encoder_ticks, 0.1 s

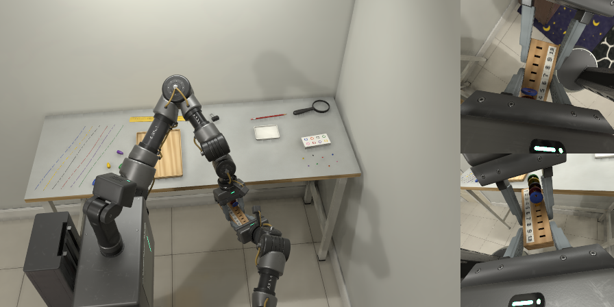R joints 79 -3 -73 78 -57 19 -121, 440 226 113, -36 77 -53, 91 42 0, 50. L joints -39 131 38 134 -41 11 -75, 424 260 114, 15 -32 -93, -91 -43 0, 49. Torso joints 599. Camera 328 -728 1519, 6 67 -74, 100 -9 -1
2949,2008,1221,2933,1396,2261,667,50,1604,3543,2485,3577,1583,2179,1197,49,599

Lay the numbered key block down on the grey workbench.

2947,2011,1223,2937,1399,2259,665,74,1603,3543,2485,3577,1583,2179,1197,40,599
